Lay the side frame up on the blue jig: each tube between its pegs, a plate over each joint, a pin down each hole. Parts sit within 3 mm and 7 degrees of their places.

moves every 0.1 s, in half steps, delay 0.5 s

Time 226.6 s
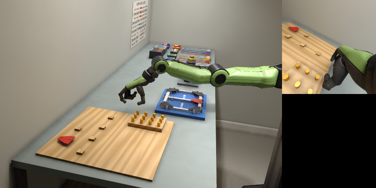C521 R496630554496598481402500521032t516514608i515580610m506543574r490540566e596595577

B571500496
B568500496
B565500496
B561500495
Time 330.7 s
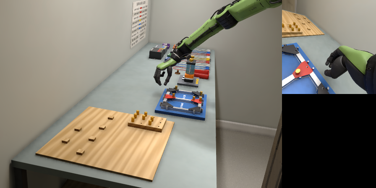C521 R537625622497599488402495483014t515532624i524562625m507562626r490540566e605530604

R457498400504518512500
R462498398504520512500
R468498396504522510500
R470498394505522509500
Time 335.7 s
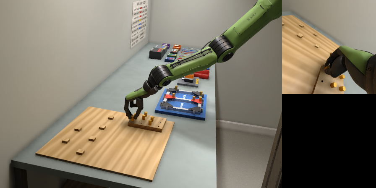C521 R501632532500600500407500537004t515537624i524557625m506556625r490541559e589558551

R534476553505470519500
R540488566504468517500
R540496575503466514500
R540500582501464509500
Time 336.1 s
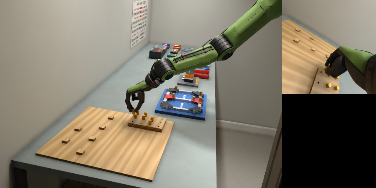C521 R502624533495600501408495539004t515537624i524557625m506556625r490542556e590558556

R536502584499462502500
R531502587499464497500
R523500585499464493500t500510497i499494498m500495498r500501500
R519500584499464491500t500511497i498493498
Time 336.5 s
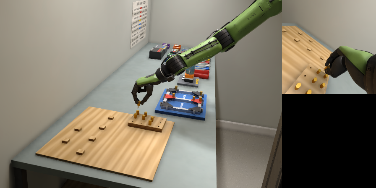C521 R508619545482598502403482518004t515537624i524557625m506556625r490542556e598553577

R522500583498466488500t501513496i498492498m500494498
R526498582499468487500
R533498583499468487500
R541498584498468488500
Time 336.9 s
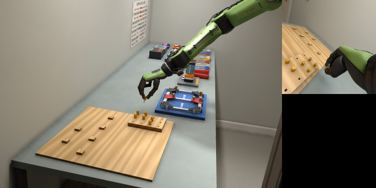C521 R515620562481598497402481493004t515537624i524557625m506556625r490542556e600536596

R551500586498470490500
R560500586499470491500
R568500582500472494500
R574498578500474496500t501511496i499494497
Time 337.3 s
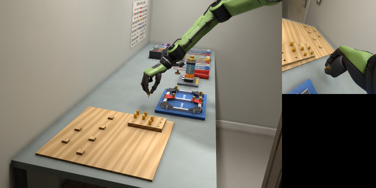C521 R520620580491599492406489469004t515537624i524557626m507556626r490543556e596523602

R578498574499476497500t501508498i499495498m500496498
R581498571499478497500
R583496567500478500500t501509497
R585496566502480501500
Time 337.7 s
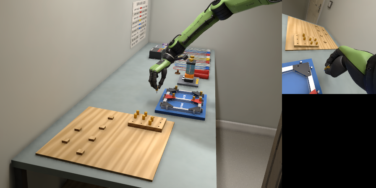C521 R531620597499600491414495449004t515537624i524556626m507556626r490543556e598521604

R589498561501480503500
R594500556501482503500
R596506551503484503500
R595514542504486506500
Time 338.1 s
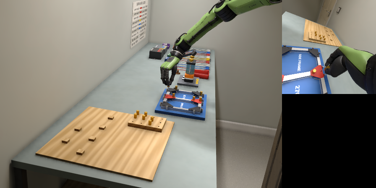C521 R547619613503599490424496435005t515536624i524557625m507556625r490543556e603522607

R587522530506488507500
R568524518504492506500
R546520508505496504500
R527514503
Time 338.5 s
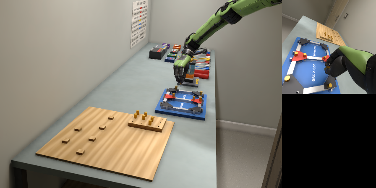C521 R566619626502600491434495425004t515537624i524557625m507556625r490543556e611525609

R513508501
hold
hold
hold
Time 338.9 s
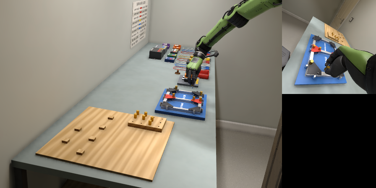C521 R582624632497600494440494420004t515537624i524557625m507556625r490543556e620529610

hold
hold
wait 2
R504506495501496503500
R508512492503496503500
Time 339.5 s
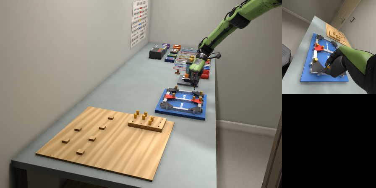C521 R585625632497600496440495420004t515537624i524557625m507556625r490543556e622530610

R508516492502500501500
R503516497502506501500
R501518498500512500500
R500518500500514500500
R500514500500510500500
R500508500500506500500
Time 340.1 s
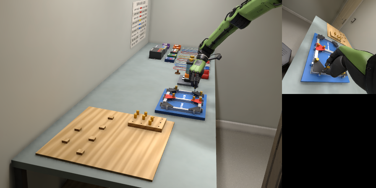C521 R586627631496600497441495419004t515537624i524557625m507556625r490543556e623530610

hold
R500502500
hold
hold
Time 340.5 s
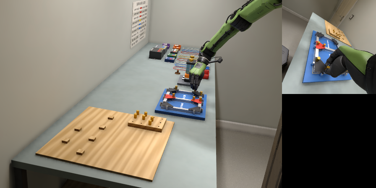C521 R586631631496600497435495424004t515537624i524557625m507556625r490543556e624533609

R500500500500500500500
hold
Rt501506498i499496498m499497499
Rt500502500i500498500m500499500
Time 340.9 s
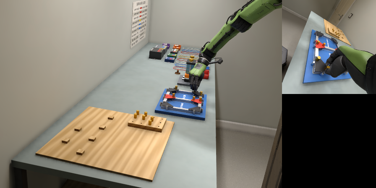C521 R586631631496600498434495425004t515537624i524557625m507556625r490543556e624534608

Rt500499500i500501500m500501500
Rt500498500i500502500m501502500
Rt500497500i500504500m500504500
Rt500497500
Rt500498500m500504500r500499501
Ri500501500r500498505
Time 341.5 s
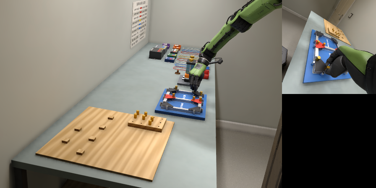C521 R586631631496600498434495425005t515536624i524557625m506556626r490543556e624534608

Rr500499505
R501494498500496500500r500499505
R501488498500492500500m499500500r500499505
R500482500500488500500r500499505
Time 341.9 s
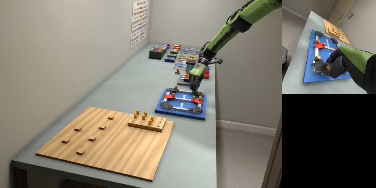C521 R586631631496600498434495425012t515533624i524560626m507560626r490543556e624534608

R496478500500488500500
R476478494499492497500
R452478486498500495500
R426482476498510495500
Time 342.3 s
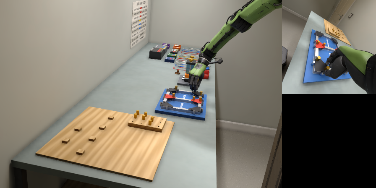C521 R586631631496600497434495425015t515532624i524561626m507562626r490542561e624534608

R409488464496516494500
R403496457498520495500
R404500454500522496500
R407500448499524497500
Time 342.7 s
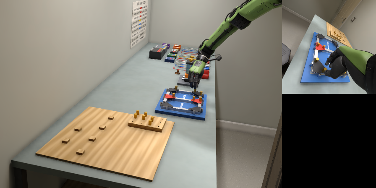C521 R584627631496600497440495420015t515532624i524561626m506562626r490540566e622530610

R411500443498526499500
R414500442500526500500
R413500438501528503500
R417500433501530503500
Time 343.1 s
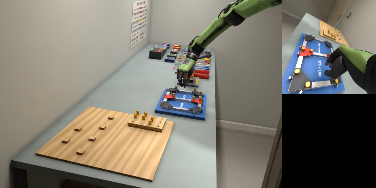C521 R567625624500600495433497426015t515532624i524561626m506562626r490541566e614527609

R423500429500532504500
R429500427501532507500
R434498425501534509500
R442498426500534511500
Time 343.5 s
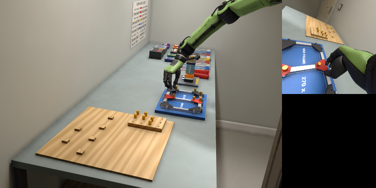C521 R548625613501600494420498440015t515532624i524561626m506562626r490541566e606525607

R450498427502534512500
R460500429502536512500
R465500429502536512500
R468500430500534511500
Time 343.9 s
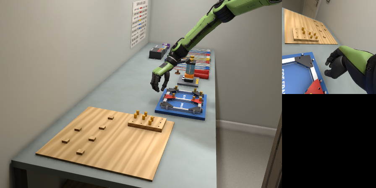C521 R532625598498600495409496459015t515532624i524561626m506562626r490541566e601523605

R470498431501534509500
R473500430500536506500
R471500429500536504500
R471500429500536500500
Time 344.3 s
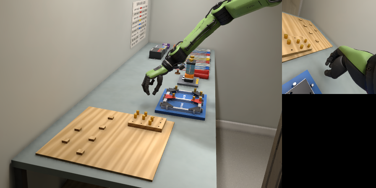C521 R521624583489599497402489483015t515532624i524561626m506562626r490541566e599527602

R470498431500536496500
R471500434497536492500
R470500436496534490500
R473504439495532487500
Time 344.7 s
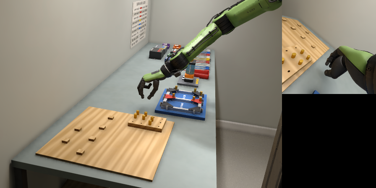C521 R514624569482598501402482508015t515532624i524561626m506562626r490541566e601539595

R477506445494530484500
R485510457495524485500
R493512469496516490500
R498512484496510494500
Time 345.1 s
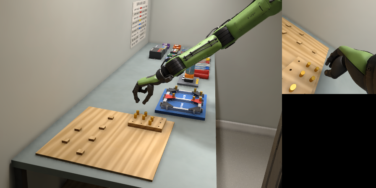C521 R508624554485599504407485533015t515532624i524561626m506562626r490541566e598552580

R499508491497506497500
hold
hold
hold
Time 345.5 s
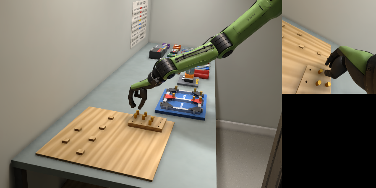C521 R504626543496600502415496553015t515532624i524561626m506562626r490541566e591557561

hold
hold
hold
hold
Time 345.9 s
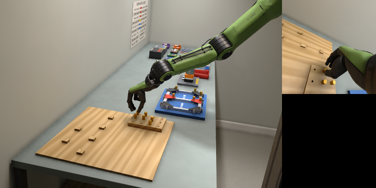C521 R504628540500600500418500557015t515532624i524561626m506562626r490541566e589558556

R501512503500496500500
R500522504500492500500
R500526504501490498500
R500522500500490500500
R501518498500492500500
R500510500500494500500
R500504500
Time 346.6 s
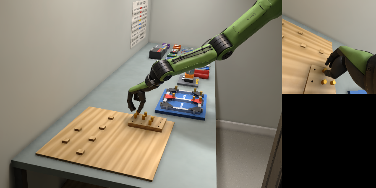C521 R504628540500600500417500556015t515532624i524561626m506562626r490541566e590558557

hold
hold
hold
Rt500505500i500494500m500494499
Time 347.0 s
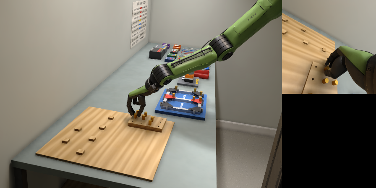C521 R504633541500600500414500550015t515532624i524561626m506562626r490541566e590558555

hold
Rt500505500i500494500m500494500
Rt501500500i499498499m500495500
Ri499499499m500495500
Rt501504499i499496499m500499499
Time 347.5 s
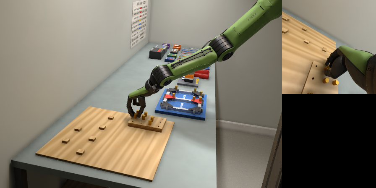C521 R504634541500600500413500549014t515532624i524561626m506562626r490541566e590558555

Rt501511497i499494499m500499499r500500498
Rt501514496i499493498m500498498r500500497
Rt501512496m500497498r500500497
Ri498492498m500496498r500500497
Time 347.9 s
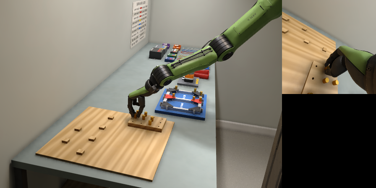C521 R504634541500600500413500549006t515534625i524557626m506555626r490541566e590558555

R500496500500502500500i498492497r500500497
R500488500500506500500r500500497
R500480500500510500500t501511497r500500497
R501474498500512500500r500501497
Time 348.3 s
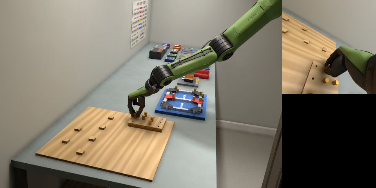C521 R504634541500600500413500549004t514537624i524556626m506555625r490541564e590558555

R502466501501514503500t502512496r500501497
R506456507502512505500m500495498
R515452526504508510500
R530456554506502516500i498492497r500501499
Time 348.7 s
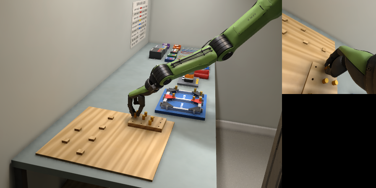C521 R504632541500600500414500552003t514537624i525556626m506554625r490541560e590558555

R544470577508498518500t502512496i498491497
R550486588506496516500t502514496i497491497m499494497r500501499
R551498591504494512500t502514495
R549504590502494510500t502512496m499495497
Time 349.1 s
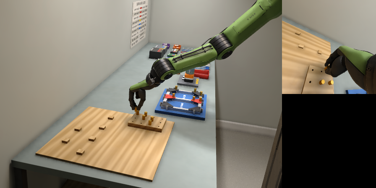C521 R504625542498600501419498559003t514537624i525556626m506554625r490542557e590557559

R548504592502496505500i498491497
R545502595503496503500m500496498
R542500596
R537500598500500500500
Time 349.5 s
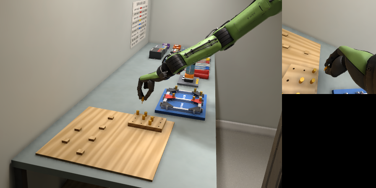C521 R513619558486599506419485557003t514537624i525556626m506554625r490543556e597552579

R532502600
R527502602499504497500
R525500601502506496500t502514495i497490496m500495498
R524496603502508496500
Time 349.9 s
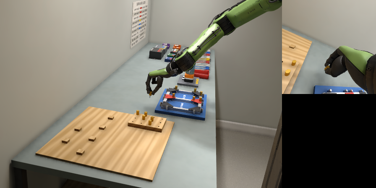C521 R522619578481598507418480554003t514537624i525556626m506554625r490543555e601538597

R527496602502510494500
R532498600500510494500
R545506590499510491500
R561518577496508488500
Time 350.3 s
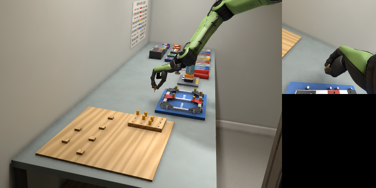C521 R529619599482598506419482556003t514537624i525556626m506554625r490543555e599522605

R567524558496508488500
R558524537496506490500
R542520518496504494500
R527512507498502495500
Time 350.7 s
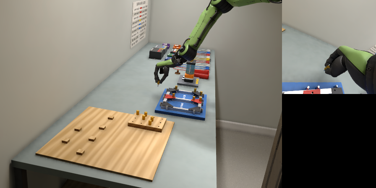C521 R534619619487599508422485561003t514537624i524556626m506554625r490543555e597513607

R514506502
hold
R502500501
hold
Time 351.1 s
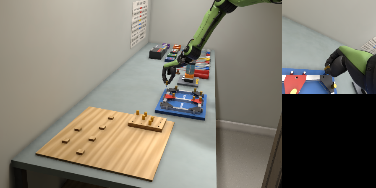C521 R547624630494600505424493564003t514537624i524556626m506554625r490543555e602513609

hold
hold
hold
hold
R503506499498500499500
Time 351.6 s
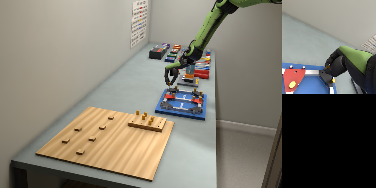C521 R550625631496600504424494565003t514537624i524556626m506554625r490543555e605514610

R503512497
R503516499
R501516498500498500500
R500518500
R500518500500498500500
R501514498
R499508497
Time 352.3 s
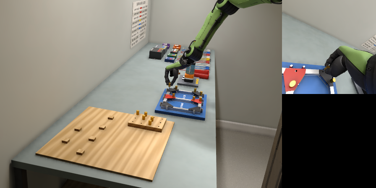C521 R550627631496600503424495565003t514537624i524556626m506554625r490543555e606516610

R500504500
R500502500
hold
hold
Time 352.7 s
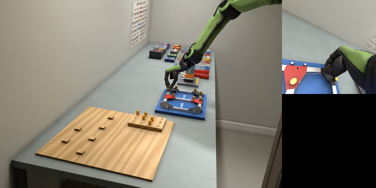C521 R550630631496600503423495564003t514537624i524556626m506554625r490543555e609521610

hold
Rt501507498i499495498m500498499
Rt501500500i500499500m500499500
Rt500498500i500501500m500502500
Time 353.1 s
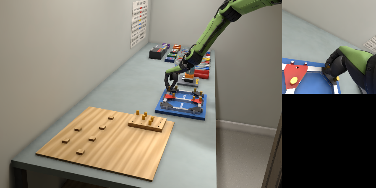C521 R550632630496600503423495564003t514537624i524556626m506554625r490543555e610523609

Rt500498500i499503500m500503500
Rt500497500i500504500m500504500
Rt500496500i500506499m500506500r500499503
Rt500497500i500503499r500498506
Rt500499500r500497506
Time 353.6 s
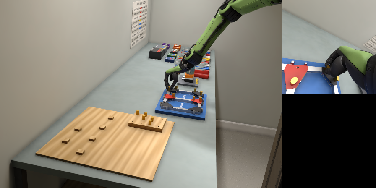C521 R550632630496600503423495564004t514536624i525557626m506554625r490543555e610523609

Rr500499506
Ri500499500r500500505
R500494500t501500500
R500486500
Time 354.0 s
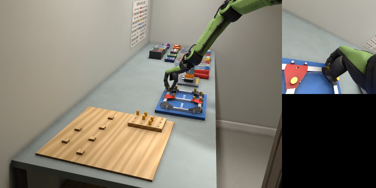C521 R550632630496600503423495564012t514533624i524561626m506559625r490543556e610523609

R498478499500502500500
R495474496
R486474481501502503500
R471476460504500506500
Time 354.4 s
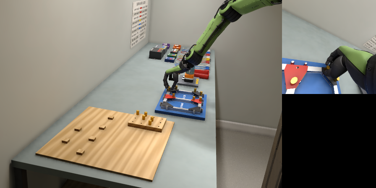C521 R550632630496600503423495564015t514531624i524562625m506562625r490540564e610523609

R459482437504498510500
R454492418504498512500
R454498407504500512500
R456500404504502512500
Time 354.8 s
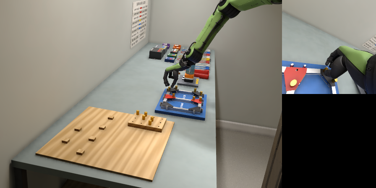C521 R550628630496600503424495564015t515531624i524562625m506562625r490541566e607517610

R454498403504502510500
R454498403503502508500
R451498404502504505500
R451500404501506503500
